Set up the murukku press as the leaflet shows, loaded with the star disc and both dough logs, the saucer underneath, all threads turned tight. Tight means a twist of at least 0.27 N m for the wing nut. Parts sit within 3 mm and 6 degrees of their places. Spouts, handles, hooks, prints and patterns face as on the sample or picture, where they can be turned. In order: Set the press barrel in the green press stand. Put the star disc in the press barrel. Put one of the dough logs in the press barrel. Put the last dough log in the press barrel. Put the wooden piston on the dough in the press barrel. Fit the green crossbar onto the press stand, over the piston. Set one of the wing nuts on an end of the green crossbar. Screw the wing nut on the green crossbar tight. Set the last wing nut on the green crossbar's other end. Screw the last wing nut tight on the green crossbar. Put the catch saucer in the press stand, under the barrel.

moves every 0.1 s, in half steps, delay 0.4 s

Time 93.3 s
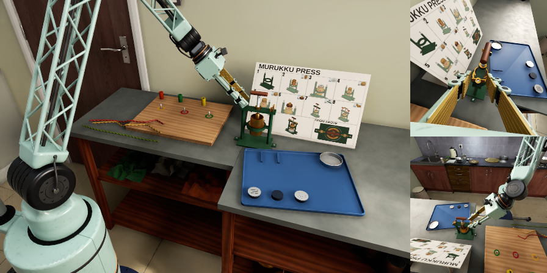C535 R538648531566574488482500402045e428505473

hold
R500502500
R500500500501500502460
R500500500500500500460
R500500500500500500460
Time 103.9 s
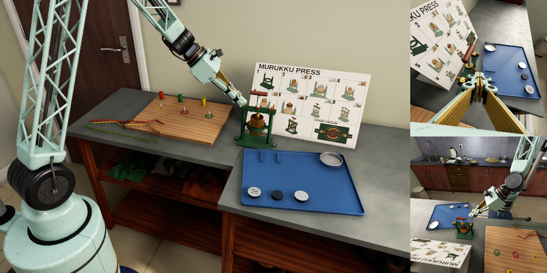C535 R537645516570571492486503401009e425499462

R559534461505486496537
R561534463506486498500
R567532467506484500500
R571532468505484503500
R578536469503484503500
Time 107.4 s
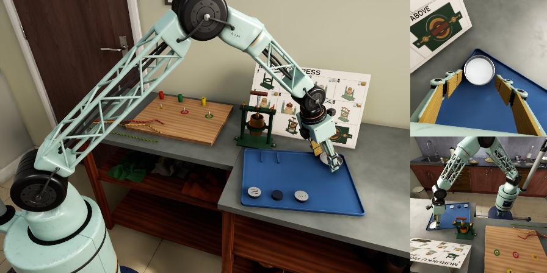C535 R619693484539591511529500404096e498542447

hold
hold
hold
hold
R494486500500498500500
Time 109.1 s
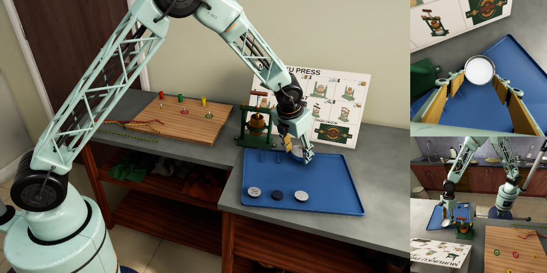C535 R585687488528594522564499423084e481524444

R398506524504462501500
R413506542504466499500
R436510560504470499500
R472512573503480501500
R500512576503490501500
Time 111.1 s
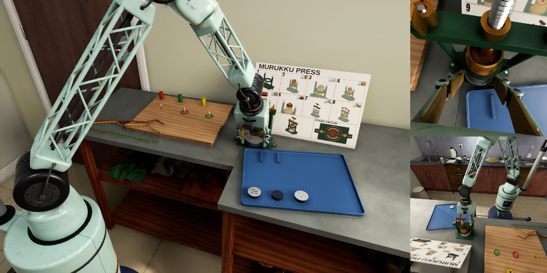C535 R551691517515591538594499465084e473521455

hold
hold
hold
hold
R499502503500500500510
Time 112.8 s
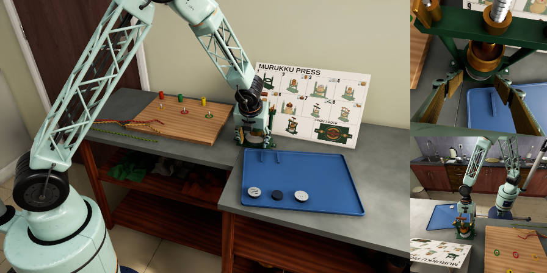C535 R549689512515591539594499465091e471518451

R490436470
R494456481
R496472487
R498486494
R499492498498500501500
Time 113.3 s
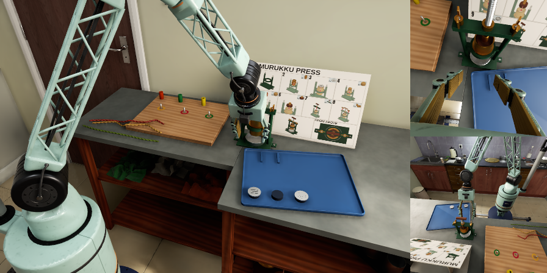C535 R544669498515591539594500465091e456506438

R501496497
hold
R500500500
hold
hold
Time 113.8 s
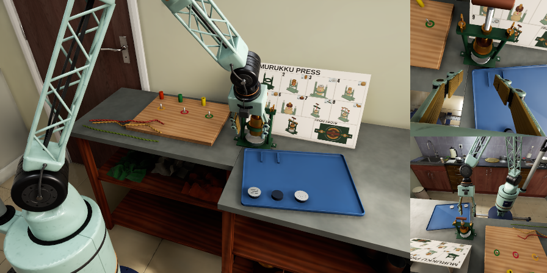C535 R543665496514591538594500465091e452504437

hold
hold
hold
hold
hold
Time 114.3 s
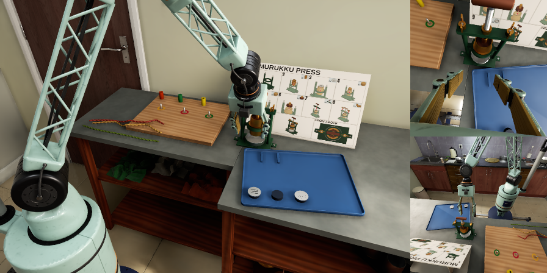C535 R543665496514591538594500465091e452504437

hold
hold
hold
hold
hold
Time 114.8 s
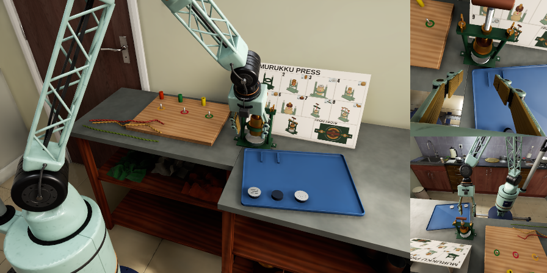C535 R543665496514591538594500465091e452504437

done
